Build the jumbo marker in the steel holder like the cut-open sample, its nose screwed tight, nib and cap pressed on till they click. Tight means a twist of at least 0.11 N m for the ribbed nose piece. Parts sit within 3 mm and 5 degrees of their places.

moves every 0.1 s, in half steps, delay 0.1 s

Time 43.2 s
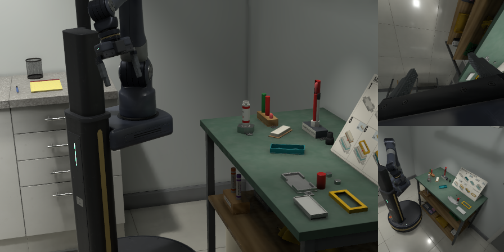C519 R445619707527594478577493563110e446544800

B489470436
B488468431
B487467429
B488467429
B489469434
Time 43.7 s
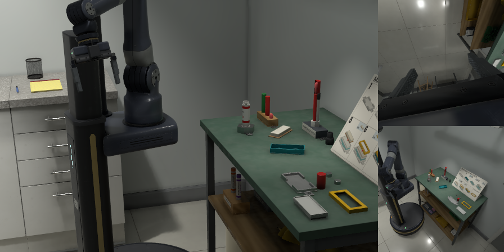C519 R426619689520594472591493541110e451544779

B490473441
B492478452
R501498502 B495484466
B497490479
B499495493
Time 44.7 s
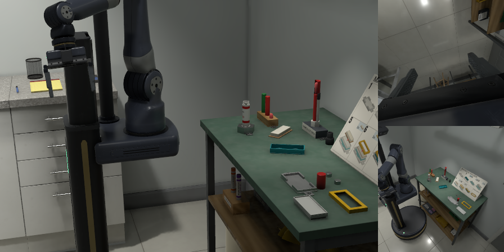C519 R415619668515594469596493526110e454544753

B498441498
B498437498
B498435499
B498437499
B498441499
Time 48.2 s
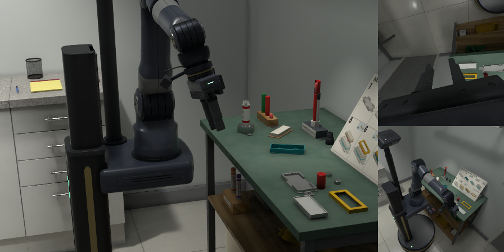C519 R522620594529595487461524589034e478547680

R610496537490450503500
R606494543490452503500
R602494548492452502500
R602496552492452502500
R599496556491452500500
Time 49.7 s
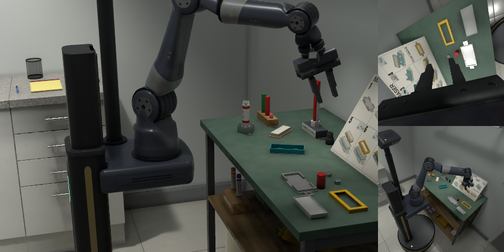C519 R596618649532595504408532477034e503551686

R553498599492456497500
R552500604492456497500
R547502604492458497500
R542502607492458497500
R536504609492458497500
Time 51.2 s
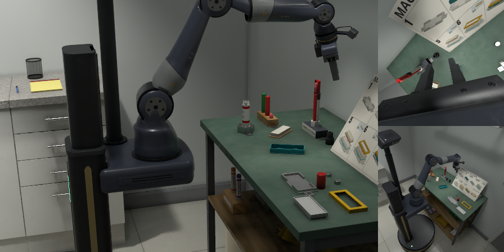C519 R617626738527594519492522403034e518557712

R483522609495460494500
R477524607496462496500
R475526606495462494500
R469528605495462494500
R464528603495462494500
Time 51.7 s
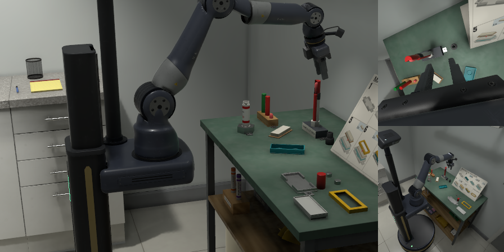C519 R611633767525594523529516406034e519560723

R462528599497464495500
R459532598497464495500
R456534596496464493500
R450536596496464493500
R446536594496464493500
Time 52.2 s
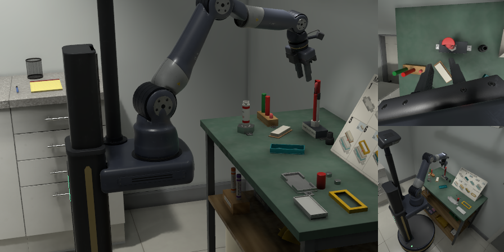C519 R600642795521594527560509421034e518563735

R444536590496464493500
R442538585497464495500
R437538585497466495500
R436536579499468494500
R438536573499468494500
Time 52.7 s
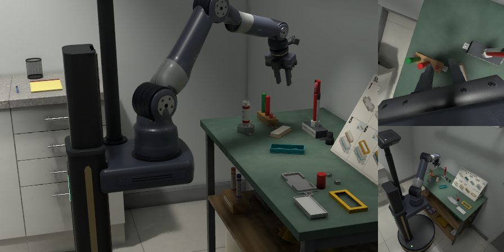C519 R584653819517594531583503444034e516567746

R452528555500474496500
R466518535500484496500
R483506515501492497500
R493500504
hold
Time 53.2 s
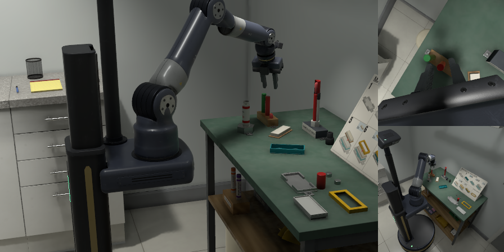C519 R576658828516593533590500457034e514569751

hold
hold
hold
R500496496
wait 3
R494512496
R489528496
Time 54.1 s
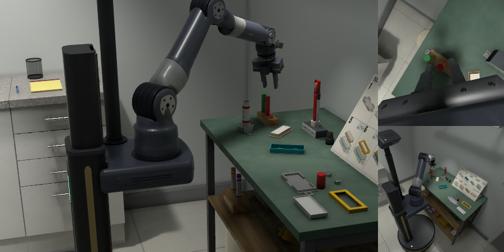C519 R576659827516593533590500456034e514569751

R487538497
R489540496
R494536496
R496528497
R499514498
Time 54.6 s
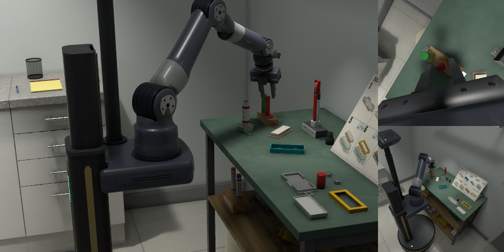C519 R574669827516593533590500456034e515572753

R499504498
hold
hold
R499498498500500500479
hold
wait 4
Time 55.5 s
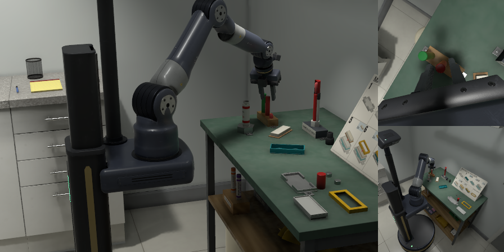C519 R574670827516593533590500456028e515572754

hold
hold
R498494496
R498476496500500500493
R496456496500500500504
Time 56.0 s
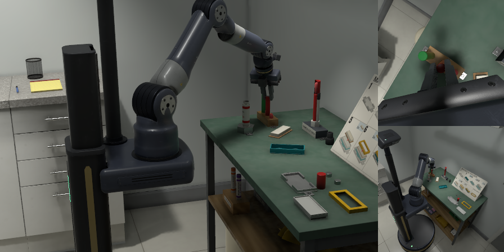C519 R574669827516593533590500456018e515572753

R486436485500502500500
R473424469500504500500
R460424451500508500500
R450426440500512500500
R444434436498512501500
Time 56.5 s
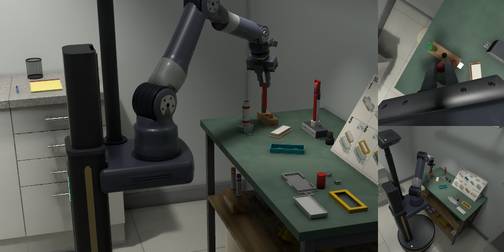C519 R567651819517593532588500452018e504559742

R442438433498512501500
R442446433500512500500
R446456435500510500500
R455474446
R471492463499504503500
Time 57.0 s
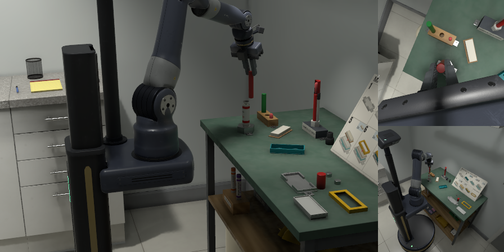C519 R552637803521593530583500443018e488548725

R486502480
hold
hold
hold
hold
R502508499498500501500
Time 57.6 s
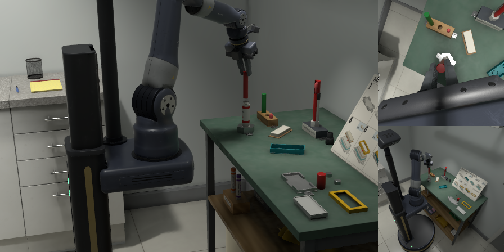C519 R550637799520593529582500442018e487547724

R502520499496500502500
R502526499
R501528497
R501540497
R499556498
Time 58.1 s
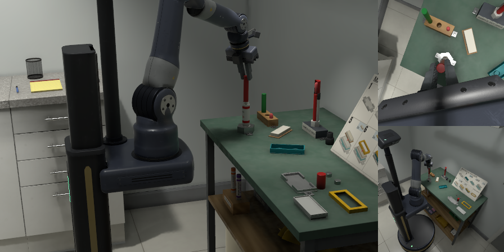C519 R550643799519594528582500442018e490548727

R499566498
R499566498
R501556497
R499538498
R498520496
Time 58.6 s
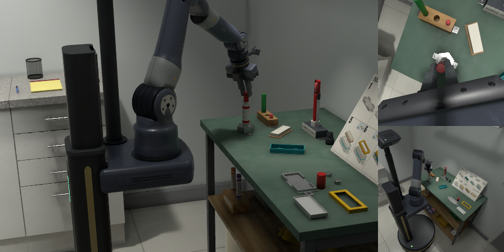C519 R550660799519594528582500442018e495552733

hold
hold
hold
R499498498500500500524
hold
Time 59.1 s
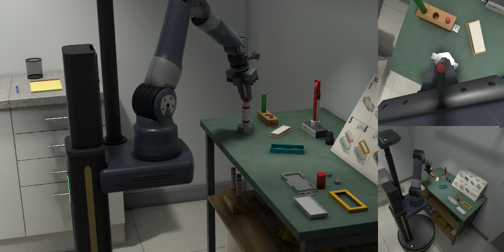C519 R550661799519594528582500442023e496552734

hold
hold
hold
hold
R501488497
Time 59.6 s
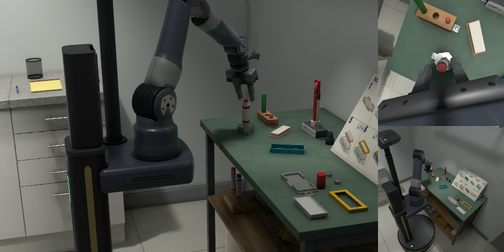C519 R550661799519594528582500442042e496552734

R504468496497496499500
R523456484495490498500
R553456467493482499500
R576474456488474499500
R589496449484468499500
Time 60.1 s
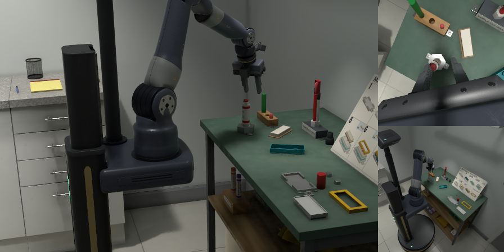C519 R560653793517596524589496454042e498552730

R591512446484464499500
R593522445484462499500
R591530446484460499500
R590534447484458499500
R589534445485456501500
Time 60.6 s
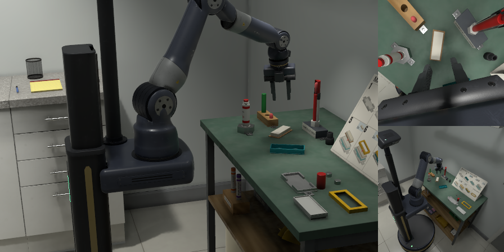C519 R585659779509598514599492490042e516561732

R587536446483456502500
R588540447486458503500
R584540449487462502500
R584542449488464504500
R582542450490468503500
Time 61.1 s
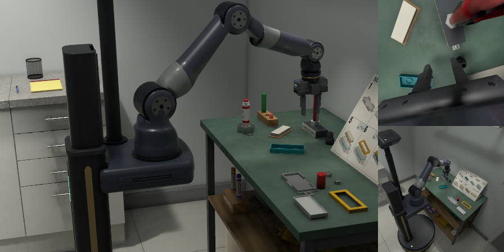C519 R609670765502600504596497529042e536578732

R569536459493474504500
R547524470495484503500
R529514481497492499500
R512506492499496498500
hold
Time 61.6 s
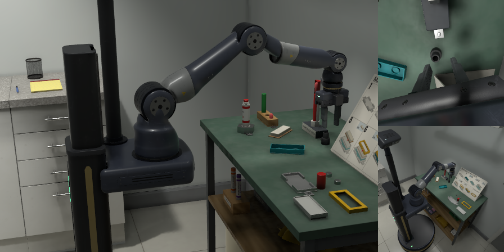C519 R621677759500600500591500542042e546591731

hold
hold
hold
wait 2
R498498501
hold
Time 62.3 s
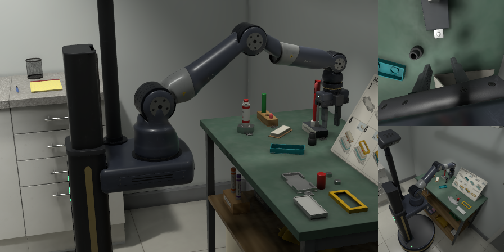C519 R621677759500600500591500542042e546591731

R497498499
hold
R496498497
R481498498
R464498500
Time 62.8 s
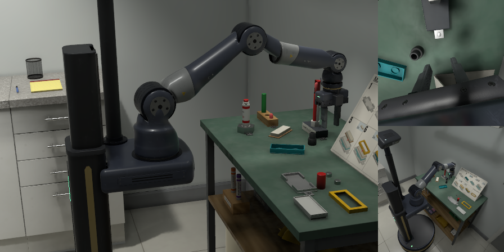C519 R620677759500600500591500542042e545590731

R446496500
R437498498
R444498499
R460498500
R479498499
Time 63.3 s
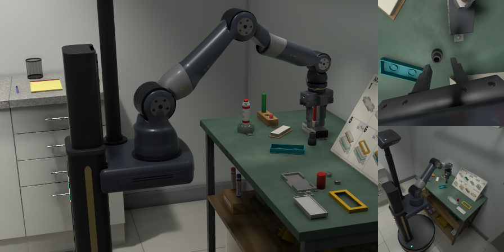C519 R606676759500600500591500542042e537578731

hold
hold
R496514497
R496532497
R496544497
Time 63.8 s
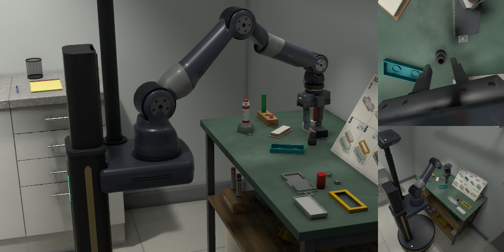C519 R605680759500600500591500542042e537579731

R499544498
R499540498
R497534499
R496518497
hold
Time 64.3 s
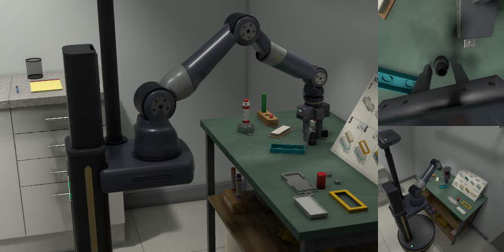C519 R605690759500600500591500542042e540583732

R499498498
hold
R499500498500502500460
R499498498500502500460
R499498498500500500464
hold
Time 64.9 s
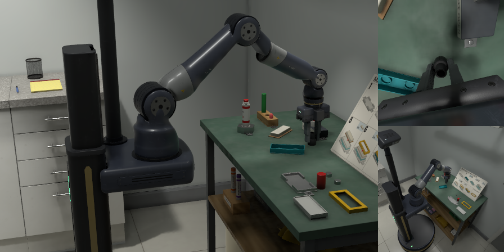C519 R605690759500600500591500541029e540584732

R497496499
R494480501502496499500
R486460507502490499500
R463448525500472500500
R440444541500452500500
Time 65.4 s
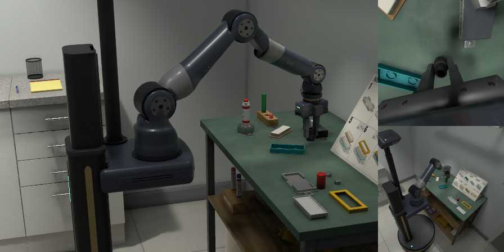C519 R602683761500600500586500551029e536578733

R425444551500436500500
R421444553500426500500
R421448553498420501500
R419450553498416501500
R418452554501414502500
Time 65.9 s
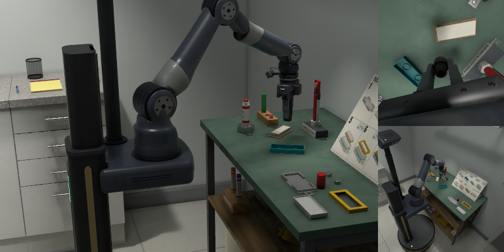C519 R581669776500600499533500594029e520565737

R418452554501414502500
R418456556500416500500
R417458557500420500500
R416464555501428502500
R423472552501440502500
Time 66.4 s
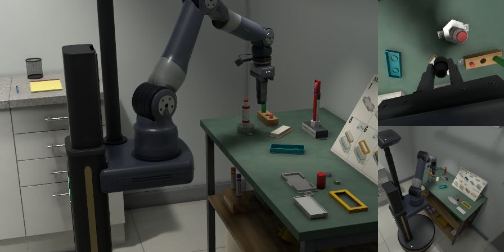C519 R558657792500600500458500591029e506558739

R439486539501458502500
R459496525500474500500
R479500512500488500500
hold
R499500498503500501500
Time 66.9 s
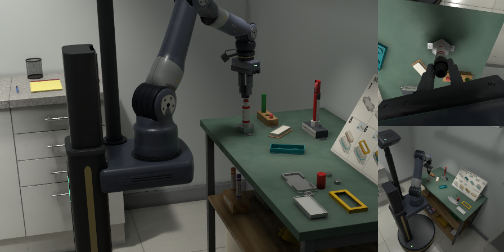C519 R549656798500600499439500579029e501557741

hold
hold
R501498497
hold
hold
R501498497
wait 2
R500500496
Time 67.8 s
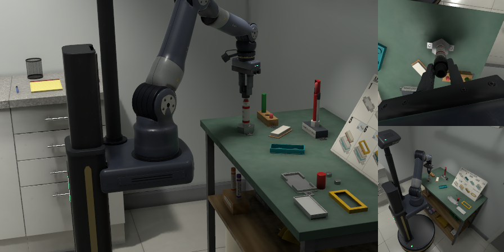C519 R549656798499600500439499579029e501557741

hold
R501504497
R502512499
R501520497
R501520497
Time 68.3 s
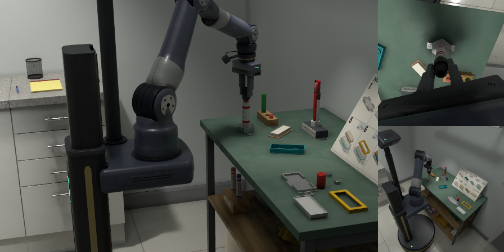C519 R549659798499600500439499579029e502558742

R499514498
R499512498
R499510498500524500500
R499504498500570500500
R499502498500600500500
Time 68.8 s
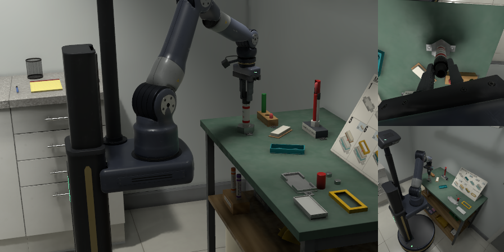C519 R549662798500600500459500591029e503559743

R499502498500610500500
R499502498500614500500
R499502498500612500500
R499502498500612500500
R499502498500612500500
